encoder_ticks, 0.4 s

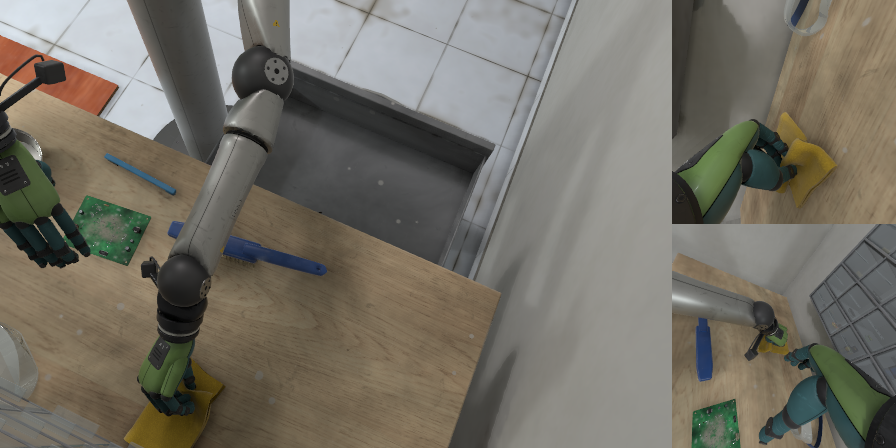R joints 78 33 -60 101 61 -85 36, 588 -80 1125, 0 0 -100, 91 41 0, 96, tips 15 -12 123, 21 106 124, 4 106 125, -13 107 122, -28 104 102. L joints 69 -1 -60 30 45 -38 -28, 816 40 912, 39 28 -88, -65 76 -5, 4, tips 19 -36 125, 21 -57 124, 4 -52 122, -12 -55 122, -28 -57 109. Camera 905 225 1872, -34 8 -93, 10 99 5
2935,2421,1360,3195,2741,1086,2457,96,15,-12,123,21,106,124,4,106,125,-13,107,122,-28,104,102,2831,2042,1364,2385,2561,1618,1731,4,19,-36,125,21,-57,124,4,-52,122,-12,-55,122,-28,-57,109

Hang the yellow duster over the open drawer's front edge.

2935,2420,1360,3195,2741,1085,2457,96,15,-12,123,21,106,124,4,106,125,-13,107,122,-28,104,102,2868,2105,1390,2537,2563,1478,1785,0,20,-47,121,21,-45,120,4,-47,118,-12,-55,122,-27,-57,109
